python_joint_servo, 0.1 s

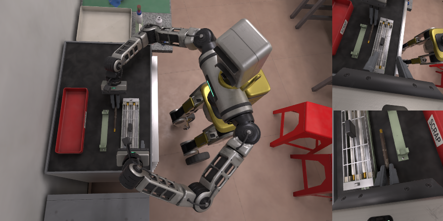R joints 55 42 -50 96 -95 75 -32, 503 -118 16, 17 58 -80, 96 -28 0, 11. L joints 74 35 -46 82 -72 103 -55, 469 120 160, -19 -61 -77, -96 29 0, 50. Torso joints 437. Base. Camera 486 307 1058, -19 -30 -94, -95 30 9
right.servo_j([0.968, 0.733, -0.874, 1.678, -1.656, 1.302, -0.560])
right.gripper.move(0.011)
left.servo_j([1.295, 0.609, -0.800, 1.438, -1.258, 1.791, -0.960])
left.gripper.move(0.050)
torso.move(0.437)
base.move(0.000, 0.000, 0.000)

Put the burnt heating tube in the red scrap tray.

right.gripper.move(0.007)
left.servo_j([1.304, 0.619, -0.794, 1.432, -1.247, 1.808, -0.963])
